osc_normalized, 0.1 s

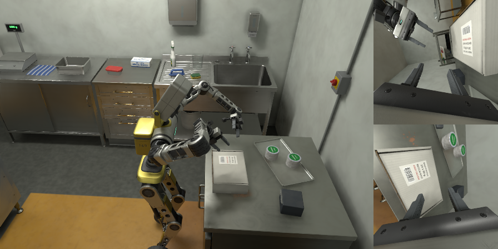R 399 -43 228, 67 3 -74, 74 3 67, 60. L 486 128 213, -7 -100 -6, 43 3 -90, 60. Base. Camera 302 -1320 1308, -7 81 -59, 100 9 0

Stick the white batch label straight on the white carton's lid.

done
